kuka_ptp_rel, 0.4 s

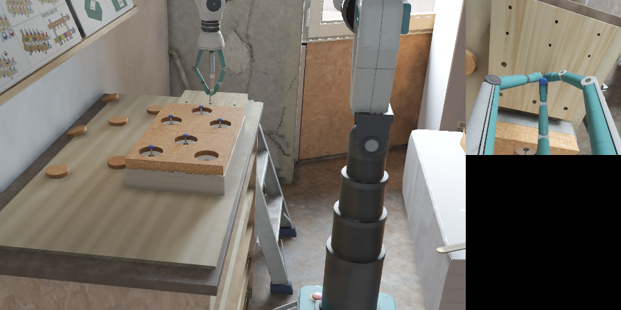R joints 98 72 -106 98 -89 81 41, 478 -381 78, 0 0 -100, -96 26 0, 1, tips 0 -9 198, 6 3 198, -5 3 198. Torso joints 381. Base. Camera 169 1370 690, 12 -90 -43, -99 -14 1

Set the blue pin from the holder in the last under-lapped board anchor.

PTP_REL {A1 0.60, A2 0.23, A3 0.88, A4 -0.39, A5 0.39, A6 1.44, A7 -0.64}
GRIP(0.0)
